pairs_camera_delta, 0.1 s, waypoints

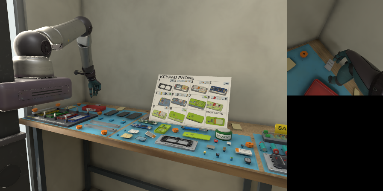R -381 -5 1387, -2 98 17, 13 -17 98, 54, tips 15 12 124, 24 81 125, 6 82 125, -10 40 66, -22 39 59. Base. Camera 1130, 2 -99 -17

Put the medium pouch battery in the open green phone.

position x=+10 y=+12 z=+41 rotation rx=-0.4 ry=+7.5 rz=+0.8 grip=+1 thumb thumb_x=+0 thumb_y=+0 thumb_z=+0 index index_x=+0 index_y=+0 index_z=+0 middle middle_x=+0 middle_y=+0 middle_z=+0 ring ring_x=+0 ring_y=+0 ring_z=+0 little little_x=+0 little_y=+0 little_z=+0 | base forward=+0 left=+1 turn_left=+0.0
